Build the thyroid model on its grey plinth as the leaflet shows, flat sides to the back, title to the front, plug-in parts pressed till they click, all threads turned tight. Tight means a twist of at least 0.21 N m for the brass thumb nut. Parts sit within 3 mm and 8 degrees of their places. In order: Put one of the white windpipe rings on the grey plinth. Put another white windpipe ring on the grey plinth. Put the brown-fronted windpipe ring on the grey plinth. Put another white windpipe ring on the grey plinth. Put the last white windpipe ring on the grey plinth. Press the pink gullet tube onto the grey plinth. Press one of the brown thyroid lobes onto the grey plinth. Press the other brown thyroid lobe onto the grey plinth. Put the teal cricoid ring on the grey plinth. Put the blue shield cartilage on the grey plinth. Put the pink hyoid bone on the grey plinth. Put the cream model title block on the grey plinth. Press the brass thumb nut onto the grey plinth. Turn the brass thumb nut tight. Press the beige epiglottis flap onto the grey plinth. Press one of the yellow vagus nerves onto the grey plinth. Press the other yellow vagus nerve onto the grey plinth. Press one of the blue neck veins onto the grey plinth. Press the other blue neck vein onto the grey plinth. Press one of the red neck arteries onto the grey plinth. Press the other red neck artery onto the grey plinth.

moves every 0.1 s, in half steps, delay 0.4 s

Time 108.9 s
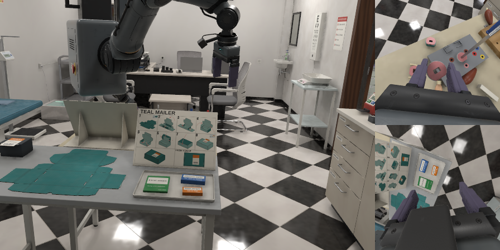C516 R534541541503597523544519412094e479471470 L423632773549570552573500432043e354519716

L578456499
L564472499
L538496499
L513516500
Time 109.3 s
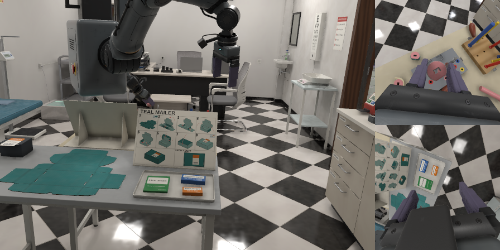C516 R534541542503597523544519412094e479471470 L447615772549570552573500431043e356519717

L502516499
hold
hold
hold
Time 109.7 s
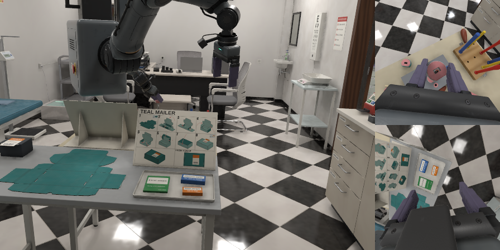C516 R535541542503597523544519412094e479471470 L459611772549571551572500431043e361523719

L498502501500498500500
L498506501
L500514500498498501500
L500518500
hold
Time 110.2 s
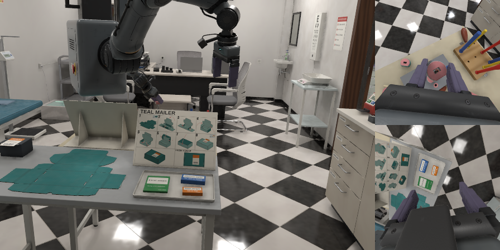C516 R534541542503597523544519412094e479471470 L459613772549570551572500431043e361524720

hold
L500500500
hold
L500504500
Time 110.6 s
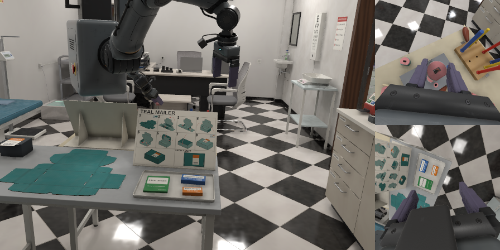C516 R534541542503597523544519412094e479471470 L459615772548571552573500432043e362525720

L500516500
L500532500
L500542500
L498548501
L500560500
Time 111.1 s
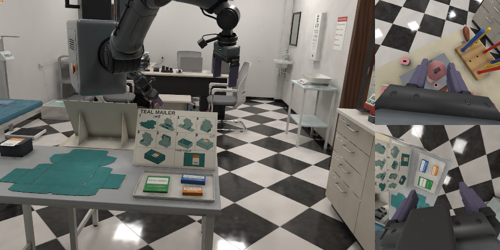C516 R534541542503597523544519412094e479471470 L459616772548571552573500432043e363526720

L500574500
L499584503
L496588502
L499578503
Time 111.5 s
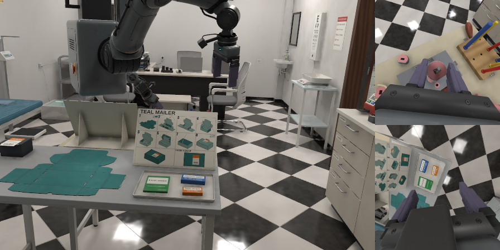C516 R534541542503597523544519412094e479471470 L459625772548571551573500432043e365530721

L499566503
L497548504
L499530503
L499516503
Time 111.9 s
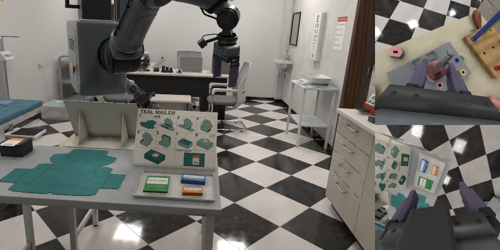C516 R534541541503597522544519412094e479471470 L459643772548571551573499432043e372541721

hold
hold
L499500503501500502513
hold
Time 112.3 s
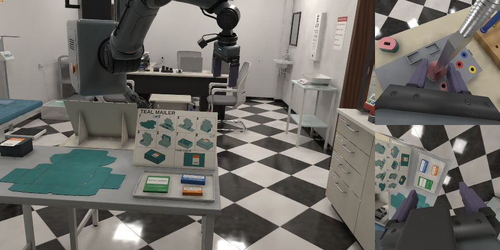C516 R534541541503597522544519412094e479471470 L459654772548571551573500432043e376548720

hold
hold
hold
hold
L497490495
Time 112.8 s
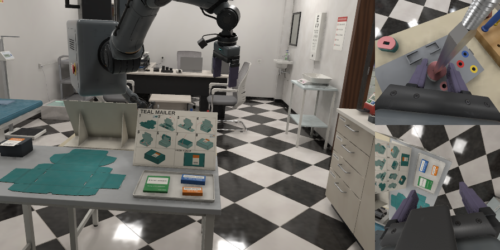C516 R534541541503597523544519412094e479471470 L459655772548571552573500432043e376549720

L489474488
L474458480496494500500
L458444474487482502500
L436446476482468505500
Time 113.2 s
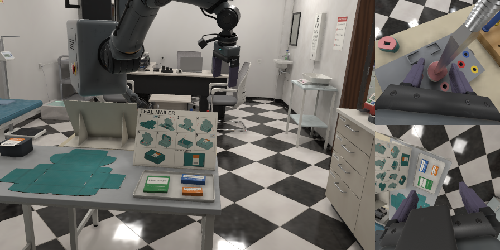C516 R534541542503597523544519412094e479471470 L458655772548571552573501432056e376549720

L414462485477456507500
L401480494475448508500
L399492504477442507500
L403502507482438509500
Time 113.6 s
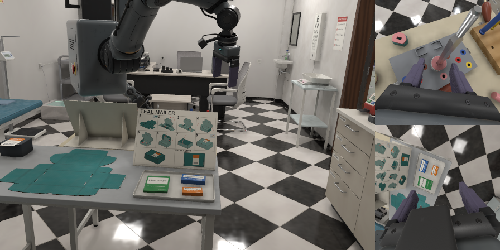C516 R534541541503597523544519412094e479471470 L451644768542574552579497439056e370540721

L406508509488438511500
L407510511490438512503
L407510511495436512500
L409510510501436511500
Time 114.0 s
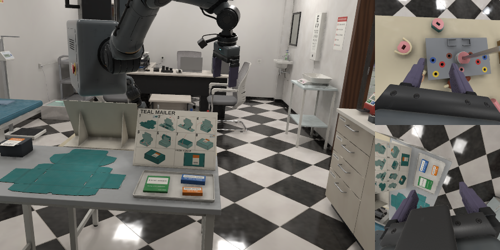C516 R534541542503597523544519412094e479471470 L430640767517585550597494477056e363529720

L409510510506436513500
L405512512509436513500
L403512513514438515500
L401512512517444516500
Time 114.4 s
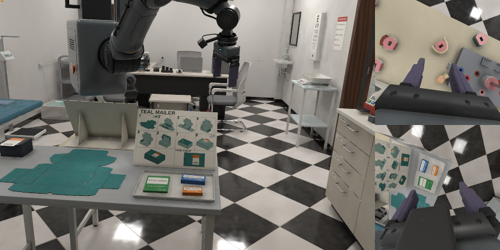C516 R534541542503597523544519412094e479471470 L409642769487588546597502524056e365530721

L403514511519448515500
L411518511520458512500e521526501
L428522509516470510500
L452524506511480508500
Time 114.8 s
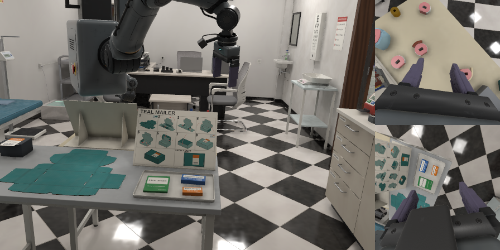C516 R534541542503597523544519412094e479471470 L388645772458581541575506566059e369536721

L474526502504490504500
L493522499503496501500
hold
hold
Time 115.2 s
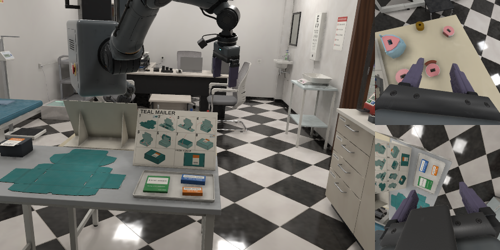C516 R534541542503597523544519412094e479471470 L370649775441572536553501585059e373542721

hold
hold
L502516499
L502532499
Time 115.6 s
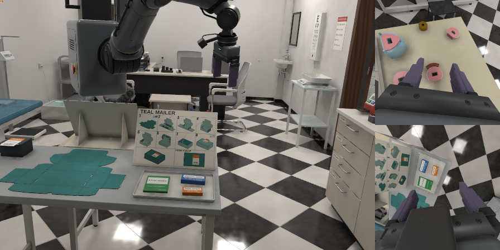C516 R534541541503597523544519412094e479471470 L369652774439571535550500587059e375546720

L504542498
L502542499500498500500
L500536500
L500524500500500500460
L500512500500500500460
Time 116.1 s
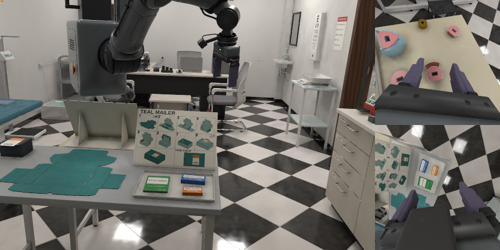C516 R534541542503597523544519412094e479471470 L369655775439571535550500587059e377549720

L500502500500500500460
L500500500500500500460
L500500500500500500490
L500500500500500500490
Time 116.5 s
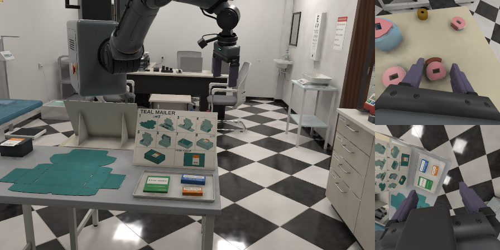C516 R534541541503597523544519412094e479471470 L369664774438571535549500587059e381555718

L500496500500502500490
L502478499499502498500
L509458500496506497500
L537444502493516495500
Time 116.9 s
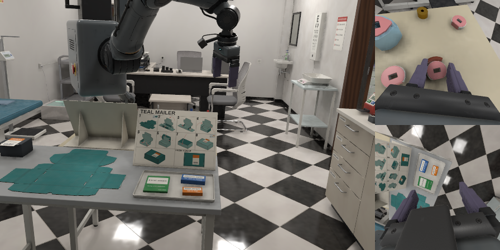C516 R534541541503597523544519412094e479471470 L369664774438571535549500587043e381556718

L570438501489526492500
L591436499487536491500
L600438499486544489500
L603442500487550488500
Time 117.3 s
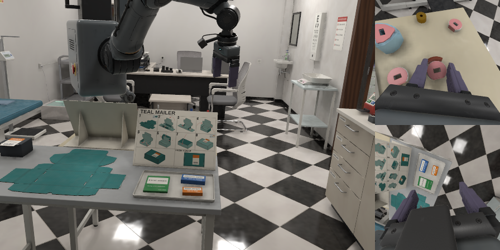C516 R534541542503597523544519412094e479471470 L371658774441572536553501585043e378551720

L603444500492554488500
L606444501496558491500
L606444501498560492500
L605446499503560492500
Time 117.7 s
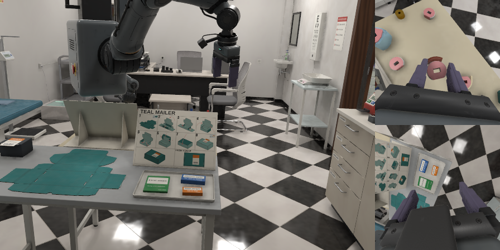C516 R534541542503597523544519412094e479471470 L391644774459580544576504565043e371539721

L605444499508560494500
L607442500512556496500
L607442500514552497500
L606444498517548498500
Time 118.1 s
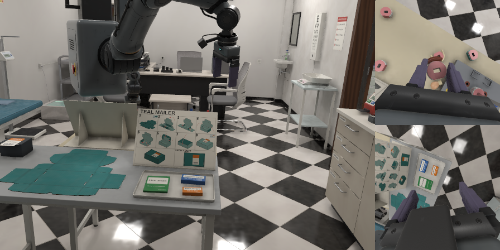C516 R534541542503597523544519412094e479471470 L415631774486583554597500525043e366530721

L601448496517542498500
L590458497513532500500
L573472499511522499500
L544496498506514499500
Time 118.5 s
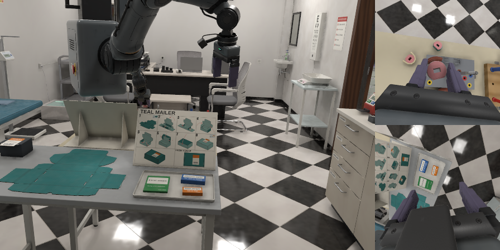C516 R534541542503597523544519412094e479471470 L439618773513578562599497483043e364526720

L520514499504506500500
L504516500502502499500
hold
hold
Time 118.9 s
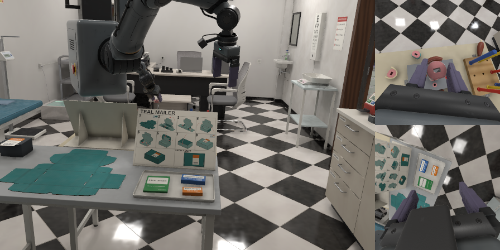C516 R535541542503597523544519412094e479471470 L457610772527572564592500462043e367529721

hold
L499504498
L499508498
L499514498
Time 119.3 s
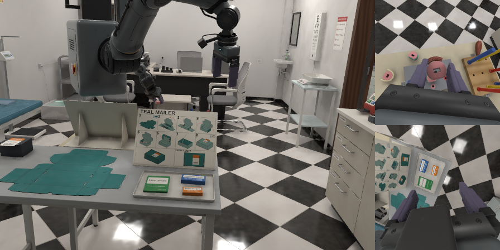C516 R534541542503597523544519412094e479471470 L458613772528571565592500460043e368530722

L500518500
L500512500
hold
hold
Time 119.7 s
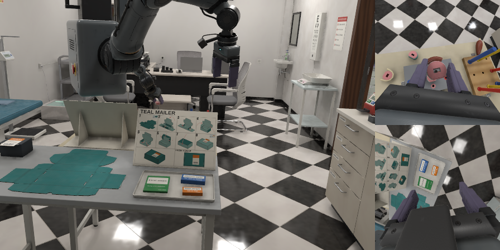C516 R534541542503597523544519412094e479471470 L458614772528571565592500460043e368531722

L500516500
L500532500
L500540500
L500542500
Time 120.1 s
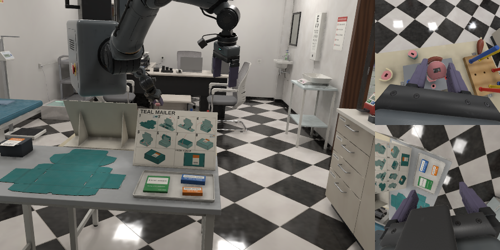C516 R534541542503597523544519412094e479471470 L458616772528571565592500460043e369532722

L500554500
L500566500e523526502
L500576500
L500578500
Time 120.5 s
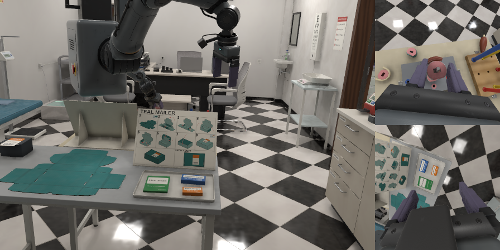C516 R534541541503597523544519412094e479471470 L458623772528571565592500460043e370534722

L498574501
L498562501
L498544501
L498528501
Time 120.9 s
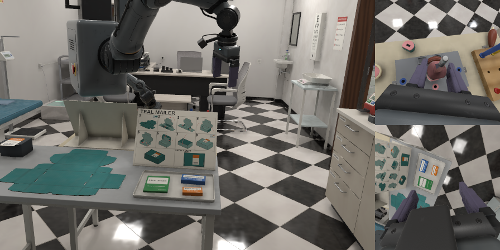C516 R534541542503597523544519412094e479471471 L458636772528571564592500460043e375540722

L500514500
hold
hold
L500502500499500503513
